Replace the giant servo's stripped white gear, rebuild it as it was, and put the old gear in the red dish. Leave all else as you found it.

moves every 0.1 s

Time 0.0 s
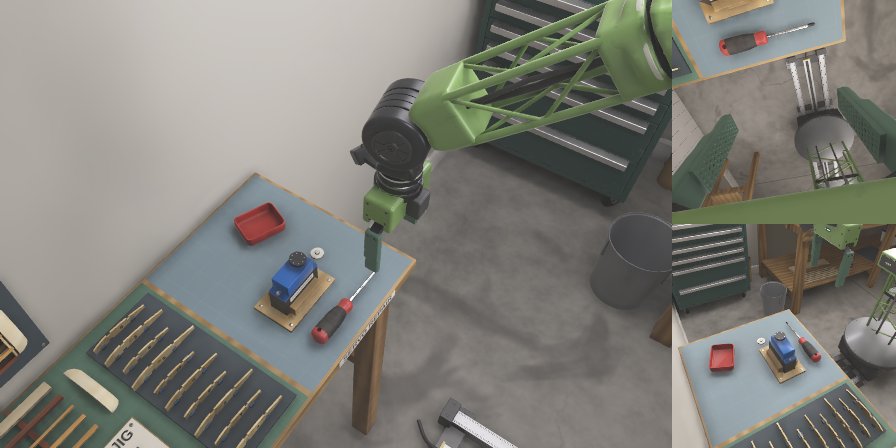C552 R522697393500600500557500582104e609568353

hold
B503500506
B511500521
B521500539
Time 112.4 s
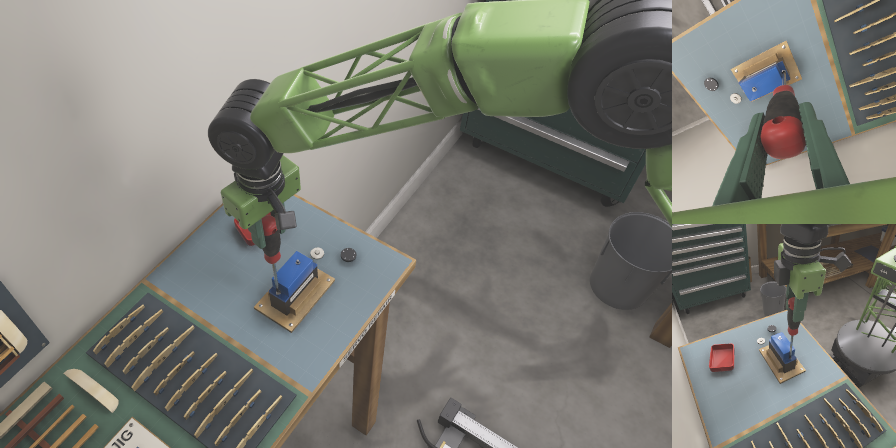C552 R473700396500600500424500435031e570584361

R501500500500540500500
R501500500500540500500
R500500500500540500500
R500500500500540500500
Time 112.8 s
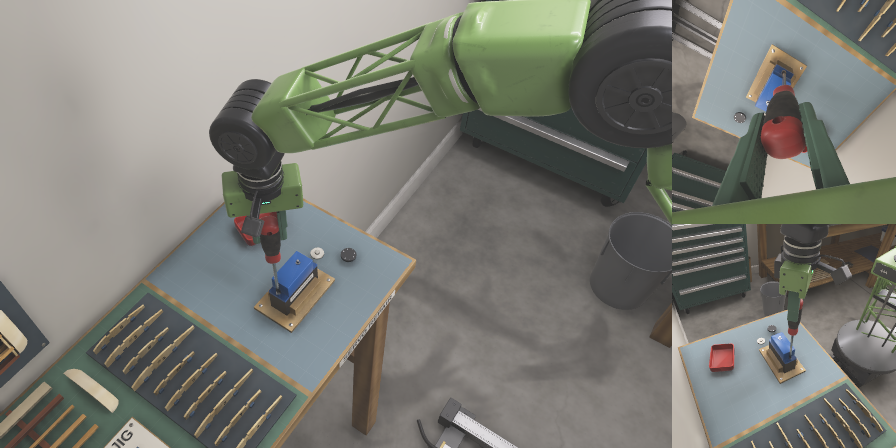C552 R473700396500600499400500491031e570584361

R501500500500541500500
R501500500500541500500
R500499500500540500500
R500500500500540500500
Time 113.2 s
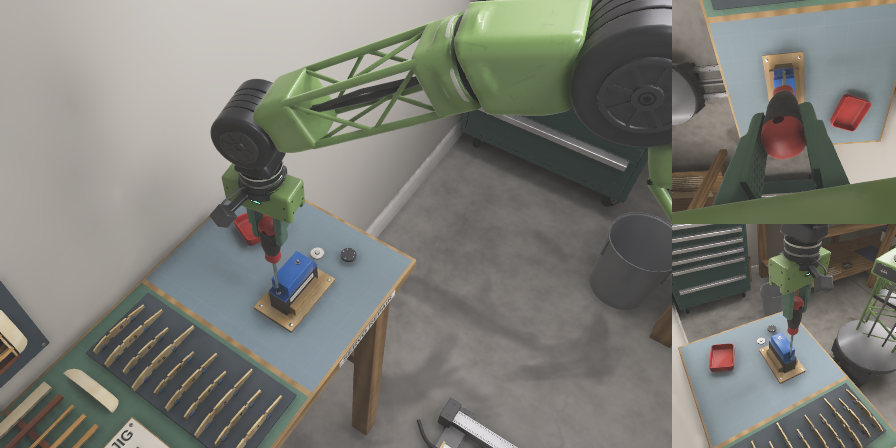C552 R473700396500600499413500550031e570584361

R501500499500540500500
R501500500500540500500
R500500500500540500500
R500500499500541500500
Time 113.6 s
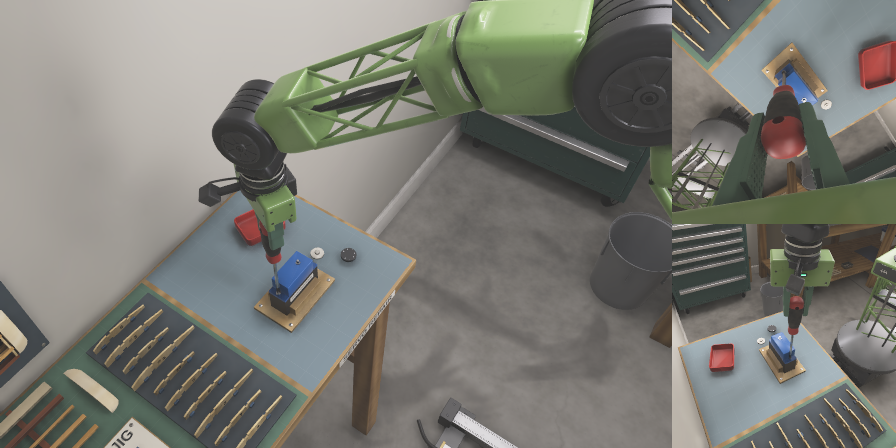C552 R474700396500600499451500587031e571583361

R500500499500541500500
R500500499500540500500
R500500500500540500500
R500500500500540500500
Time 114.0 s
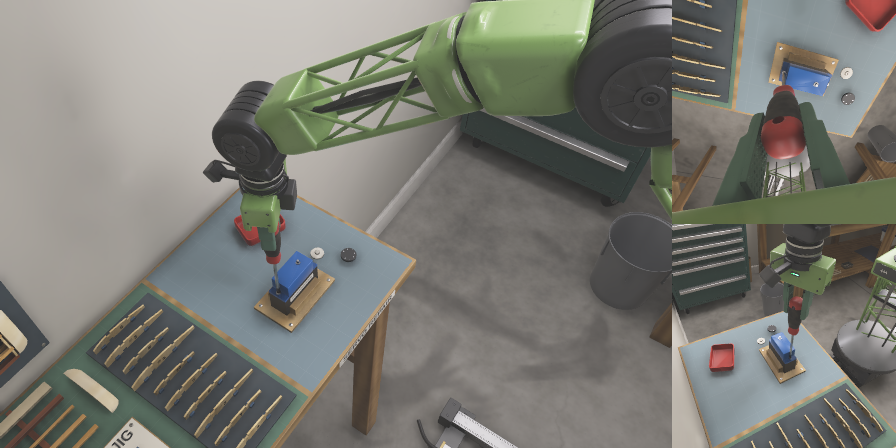C552 R474700396499600500517500598031e571583361

R500499500500540500500
R500500499500541500500
R500500499500541500500
R499500500500540500500
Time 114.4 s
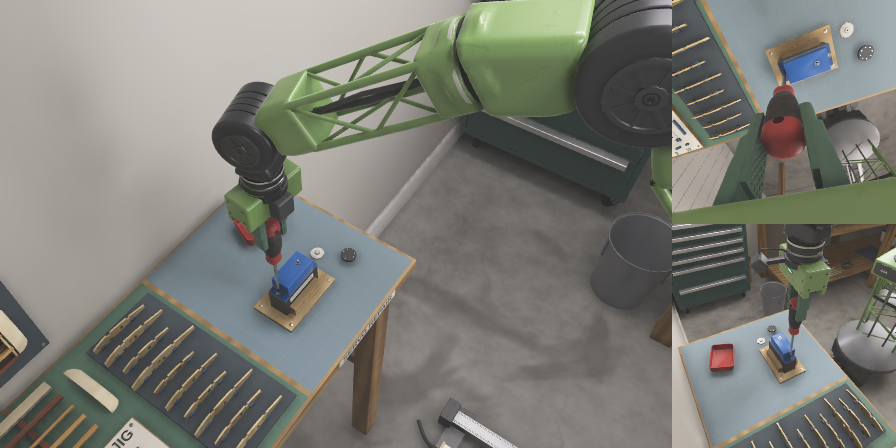C552 R474700395500600500571500570031e571583360

R499500500500540500500
R499500499500540500500
R500499500500540500500
R500499500500541500500
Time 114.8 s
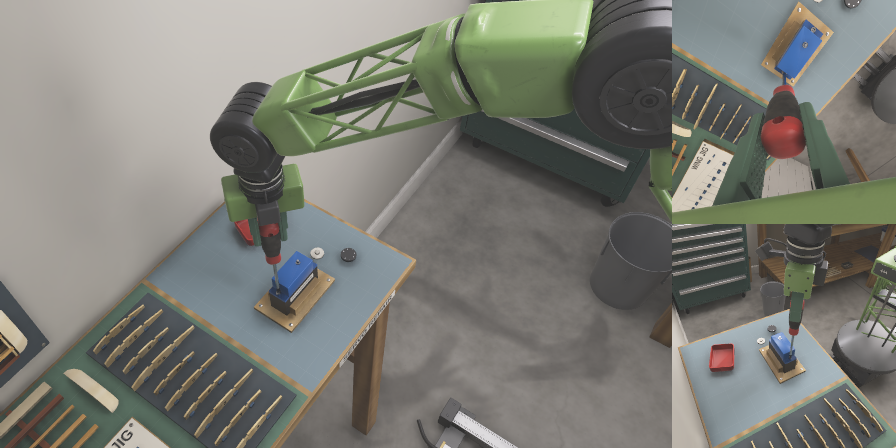C552 R473700395500600500599500517031e570583360

R499500500500541500500
R499500500500540500500
R500500500500540500500
R500500500500539500500
